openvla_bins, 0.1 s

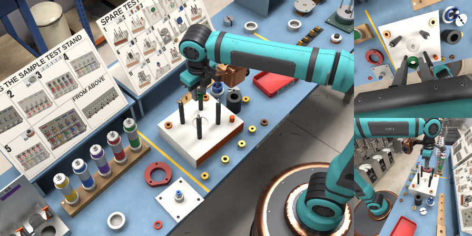R 72 -79 1286, 7 60 80, 75 -56 35, 26. Camera 1216, -7 -59 -80

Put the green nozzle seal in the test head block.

128 131 132 128 128 128 0
